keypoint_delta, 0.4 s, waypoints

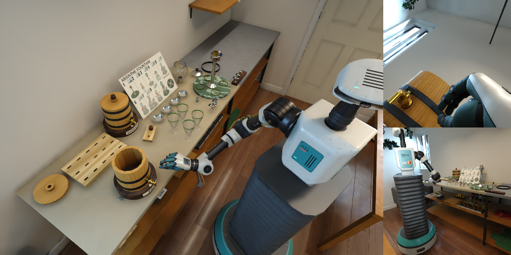R -118 934 588, -95 30 1, -30 -95 -12, 3, tips 15 37 125, 23 56 125, 6 56 125, -10 40 67, -22 39 60. Base. Camera 1857, 2 74 68, 100 -3 0

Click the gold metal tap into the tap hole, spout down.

R485509502497491483501499488t500500500i500500500m501500500r500500500l501500500 B500500500
